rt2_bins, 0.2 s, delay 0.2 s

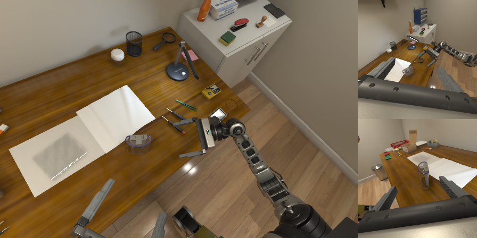R 436 -197 142, 46 82 -35, 88 -46 9, 110. L 351 58 392, 45 -82 -36, -89 -37 -27, 110. Camera 340 73 780, 22 -44 -87, -63 -75 22

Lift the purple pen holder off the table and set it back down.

0 143 142 111 133 131 125 0 128 128 128 128 128 128 0
